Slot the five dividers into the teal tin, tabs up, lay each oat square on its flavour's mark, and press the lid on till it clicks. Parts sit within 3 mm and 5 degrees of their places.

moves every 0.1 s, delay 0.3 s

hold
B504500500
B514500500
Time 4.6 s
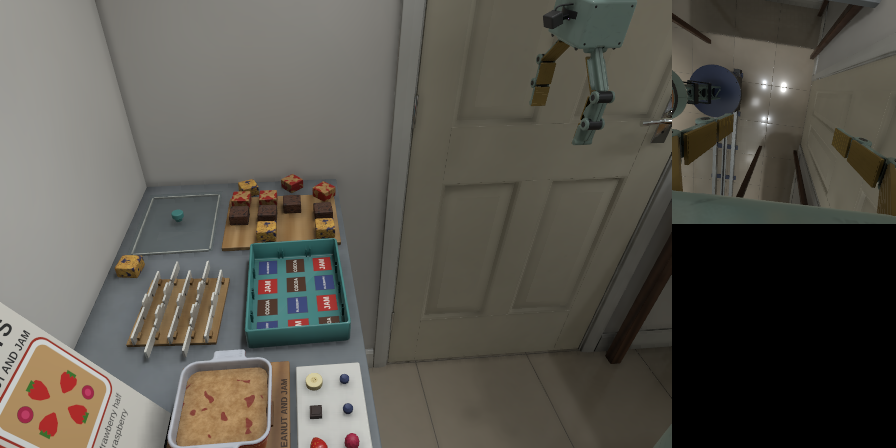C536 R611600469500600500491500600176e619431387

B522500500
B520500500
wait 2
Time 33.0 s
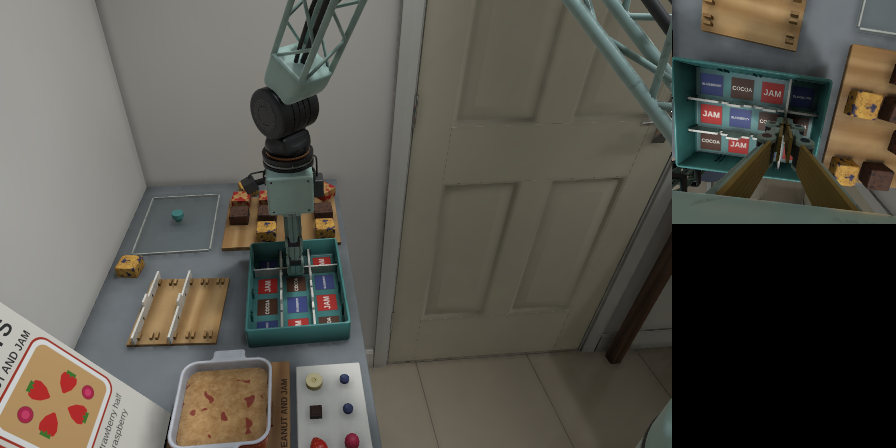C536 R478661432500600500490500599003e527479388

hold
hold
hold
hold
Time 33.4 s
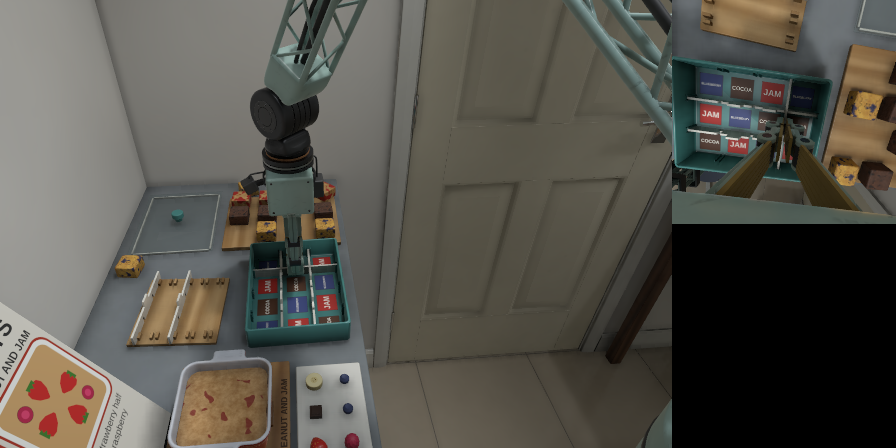C536 R478661432500600500489500599003e527479388

R499495500
R499486500
R498474499500499500500
R494465498500496500500
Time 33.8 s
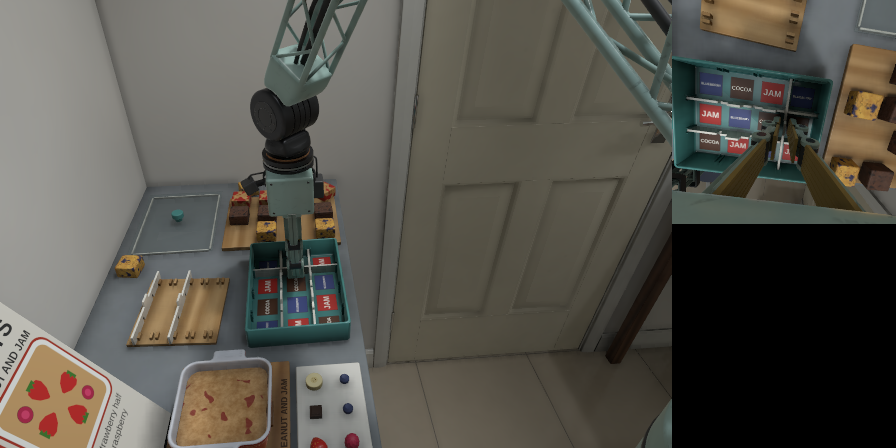C536 R478661432500600500489500599016e527479388

R487468495500491500500
R477479492500485500500
R472492489499481499500
R469499488499480499500
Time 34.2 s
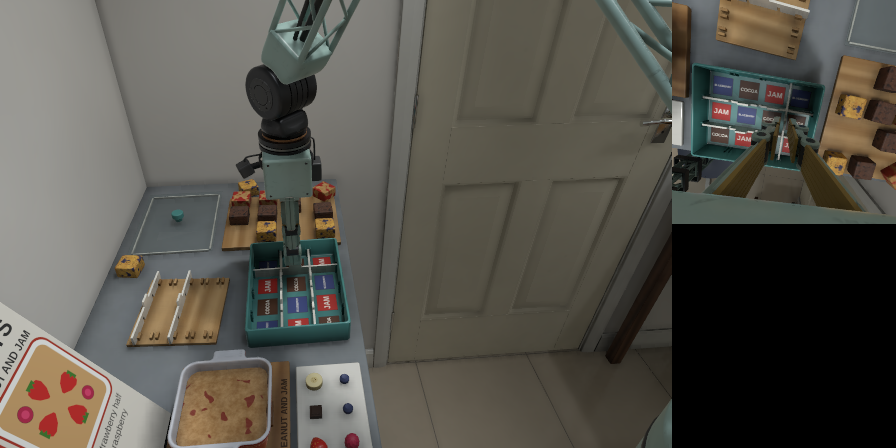C536 R476650432500600501485499599016e530473384

R469501489500480500500
R469502489500480501500
R469501489500480501500
R469501488500480501500
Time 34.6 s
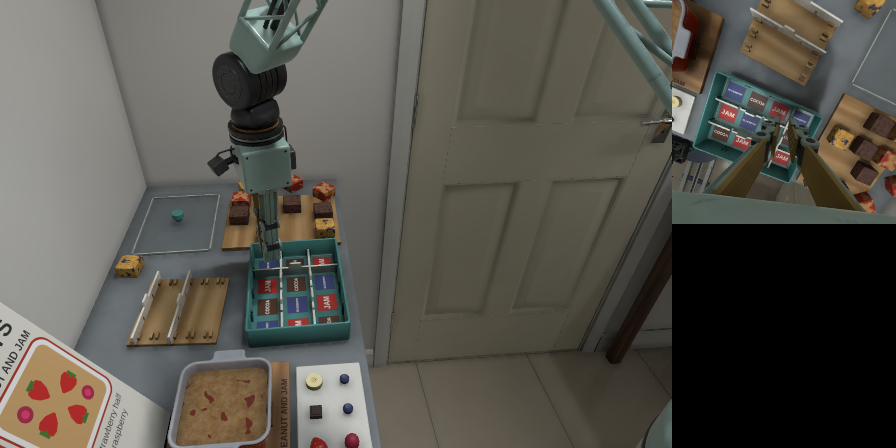C536 R465646427501600500460500592016e527473379

R469502488500480501500
R469502489499480501500
R469501489499480501500
R469501489500480501500
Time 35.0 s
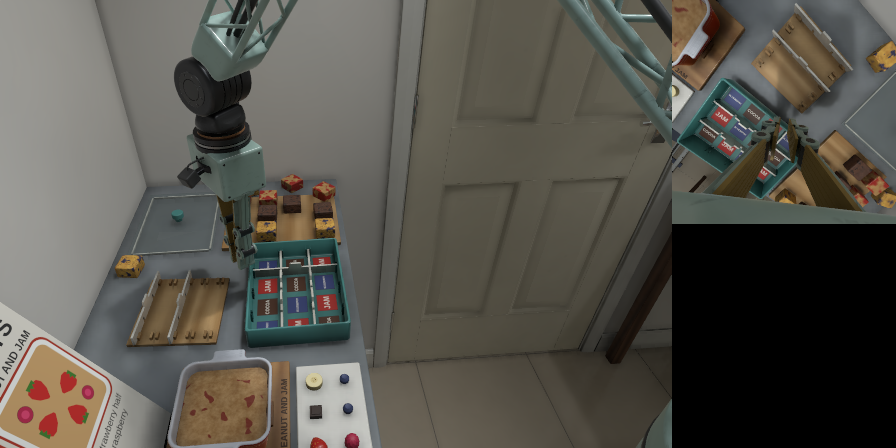C536 R452647423501600500435500576016e520477376

R470502488500480501500
R469501489500481501500
R469501489500481501500
R469502488500480502500
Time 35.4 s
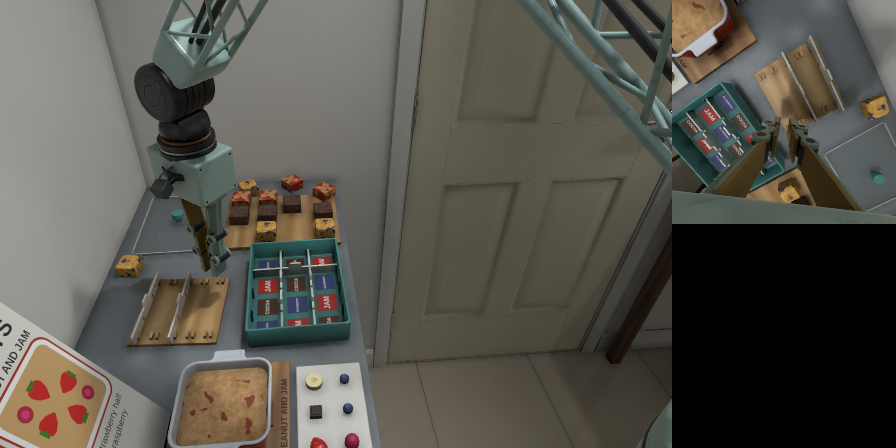C536 R439647418501600500416501554016e513482373

R470502489500480502500
R470501489500480501500
R469502488500481501500
R468502488500482501500
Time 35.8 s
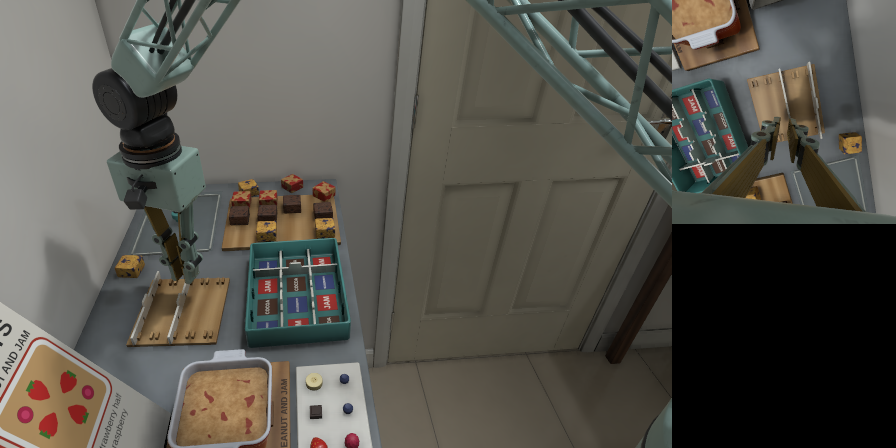C536 R426648413501600500404501527016e506487369

R471501489500487501500
R478501493500493501500
R488500496
R495500498500499502500
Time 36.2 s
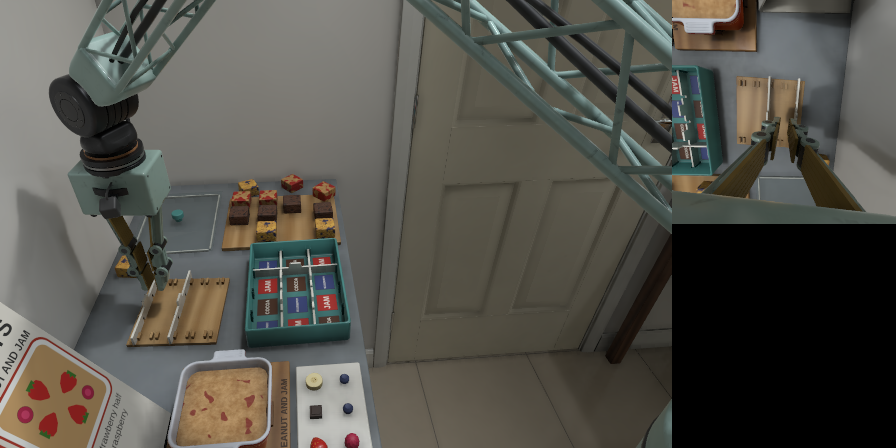C536 R413648408501600500400501501016e499494366

hold
hold
hold
R500508500
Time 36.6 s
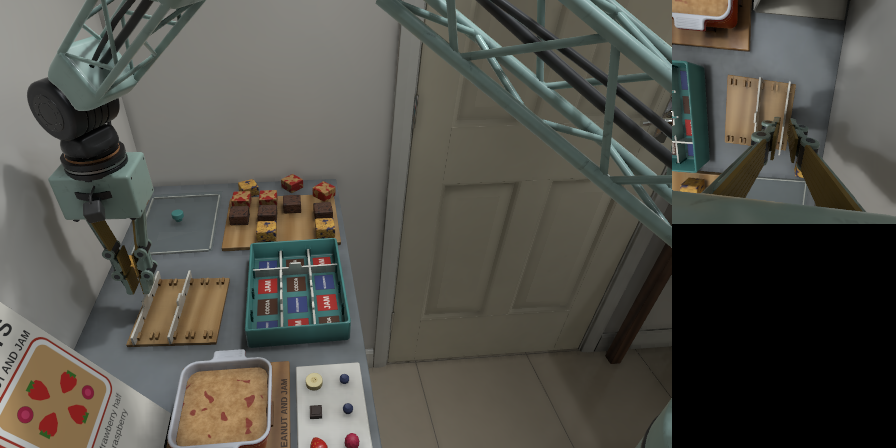C536 R408648407501600500400501496016e496497365

R500516500
R500524500
R500525500
R500521500
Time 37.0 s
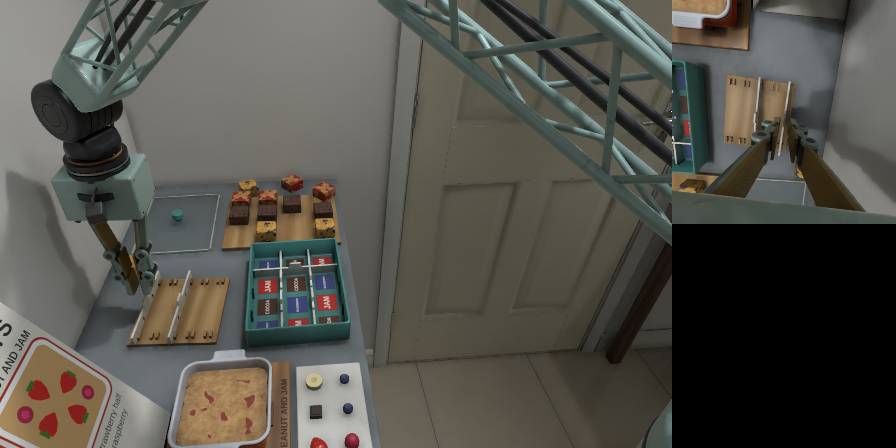C536 R408650407500600500400500496016e496497365

R500515500
hold
R500501500
hold
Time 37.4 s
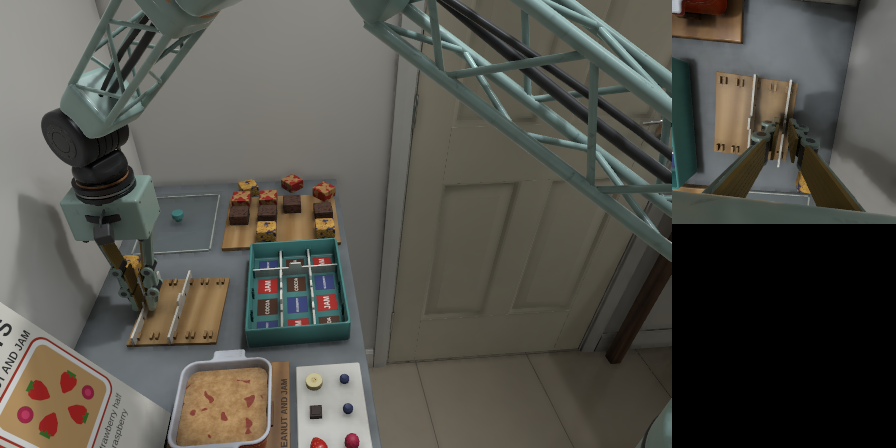C536 R408660407501600500400501496016e493503366

hold
R500500500500500500484
hold
hold
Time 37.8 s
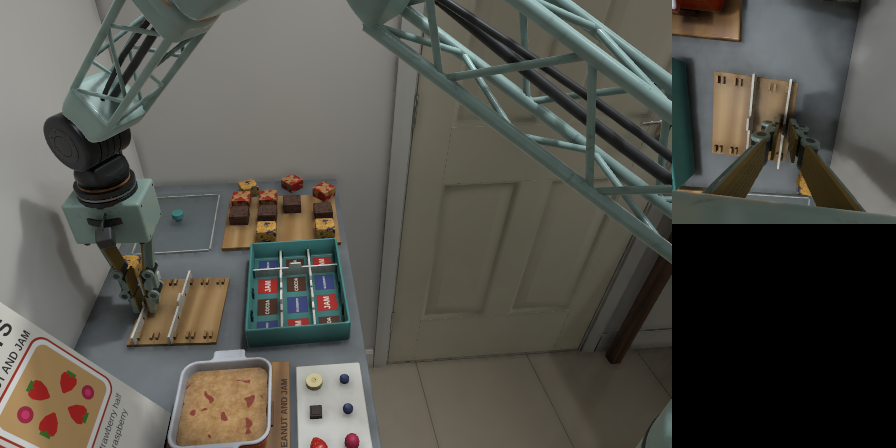C536 R408660407500600500400500496016e492503367

hold
hold
hold
R500495500
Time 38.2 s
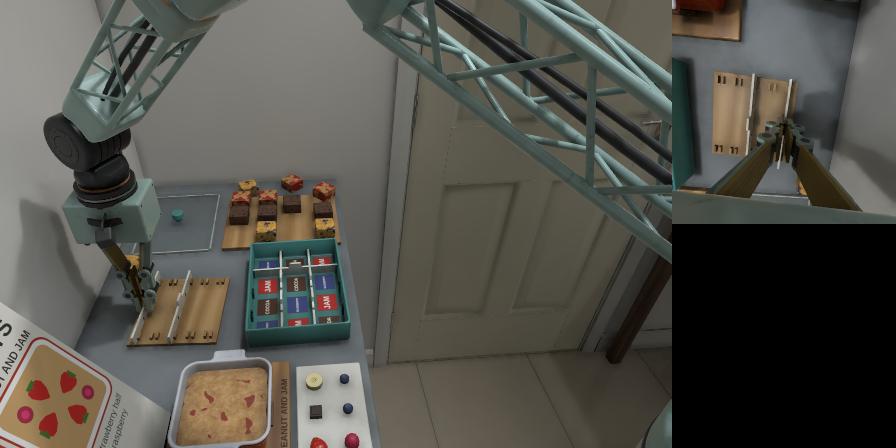C536 R408660407500600500400500496003e492503367

R500488500
R502477500500501500500
R503467500
R510466501499505500500
R519474503499511500500
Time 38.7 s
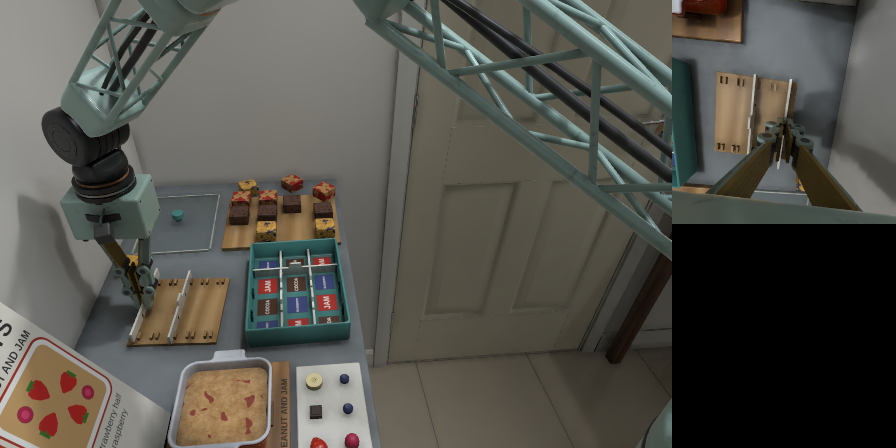C536 R408657407500600500400500496003e493502366

R527487505499516500500
R529494505499518500500
R529498505499519500500
R529500504499519500500
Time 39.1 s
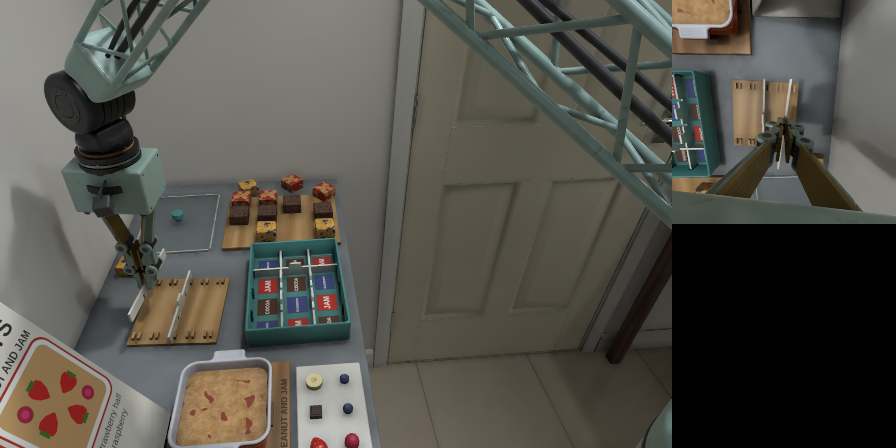C536 R414645408499600500400499508003e499492365

R529501504499519500500
R529500504499518500500
R529501505499518500500
R529500504499519500500
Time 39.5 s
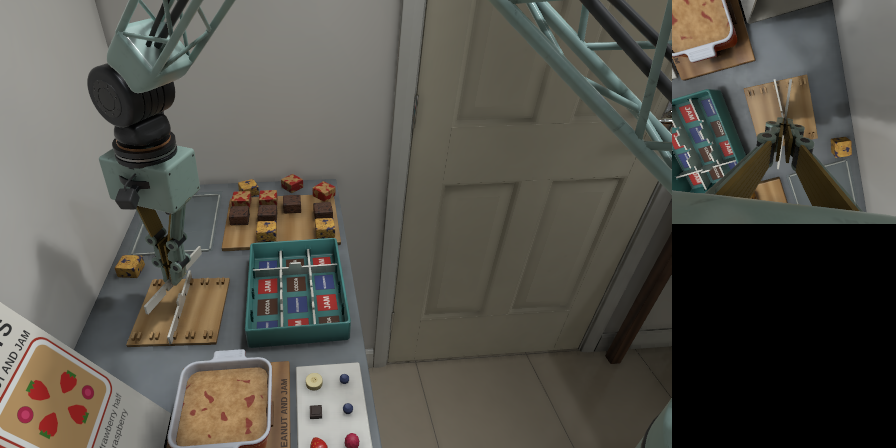C536 R426645409497600500406497535003e507484366

R529501504499519499500
R529500505499518499500
R529500505499518500500
R530501504499519500500
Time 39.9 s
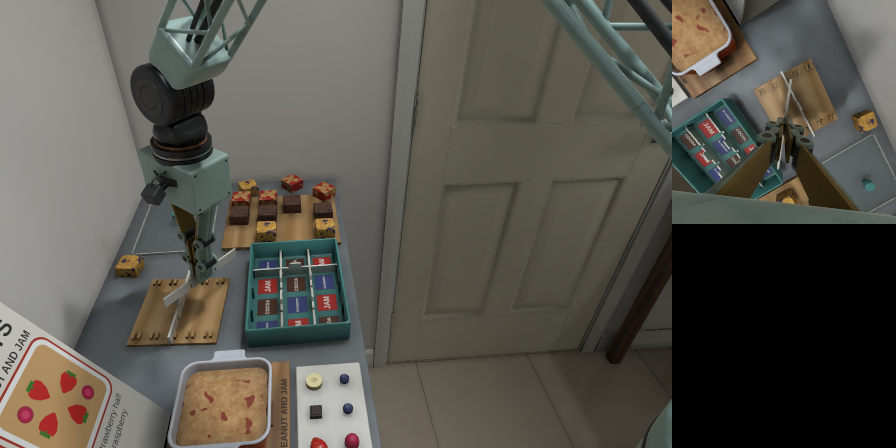C536 R438645411495600500419496559003e514478368

R529500504498519500500
R529500504498518500500
R529501505498518500500
R529501505499519500500
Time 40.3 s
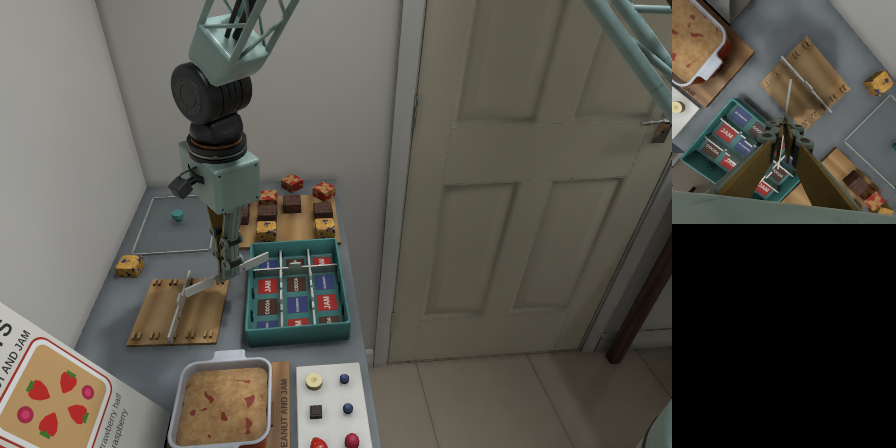C536 R451645413493600500438496579003e520473370

R529501504498519500500
R529501504498518499500
R530500504498518500500
R530500504498517500500
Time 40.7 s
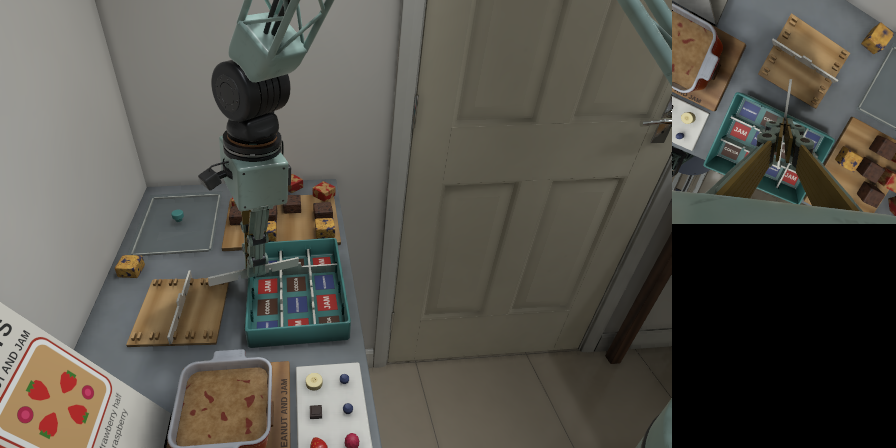C536 R462646415492600499462497592003e527468372

R527500504499512500500
R520501503499506499500
R512500502
hold
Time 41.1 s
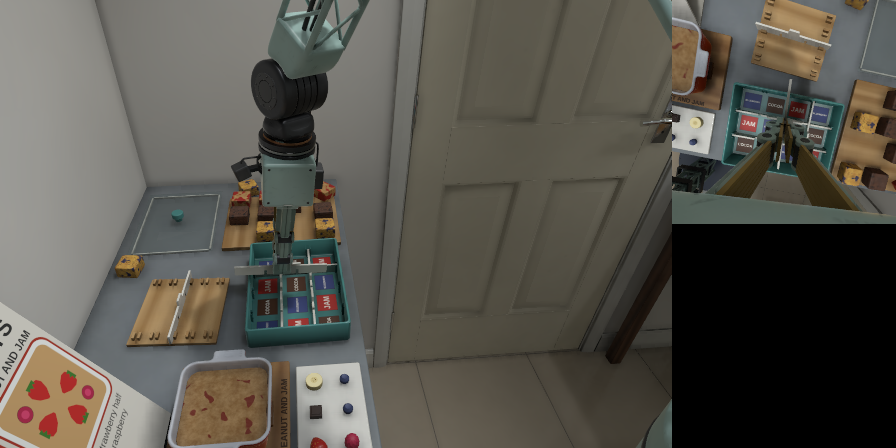C536 R475646417490599499486499599003e534465375

R500500500500500499500
hold
hold
R501507500
